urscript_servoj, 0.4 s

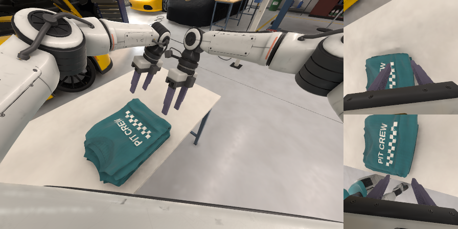R joints 98 7 -104 63 127 -80 -2, 470 42 191, -30 27 -91, 73 -55 -40, 73. L joints 101 4 -123 44 -78 98 -93, 588 218 193, -10 47 -88, 78 -51 -36, 67. Torso joints 402. Base. Head 6 52. Camera 145 8 565, 62 6 -78, 10 -100 0
servoj([1.7086, 0.1163, -1.8161, 1.0930, 2.2219, -1.4031, -0.0423]) # right
rq_move(110) # right
servoj([1.7687, 0.0614, -2.1543, 0.7608, -1.3576, 1.7036, -1.6212]) # left
rq_move(122) # left
set_torso([0.402])
set_base([0.000, 0.000, 0.0000])
set_head([0.0993, 0.9008])

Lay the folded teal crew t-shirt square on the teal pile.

servoj([1.8083, 0.2465, -1.8018, 1.2866, 2.1958, -1.4096, 0.0579]) # right
rq_move(58) # right
servoj([1.8985, 0.1392, -2.1016, 1.0014, -1.3397, 1.6912, -1.5050]) # left
rq_move(58) # left
set_base([0.000, 0.000, -0.0004])
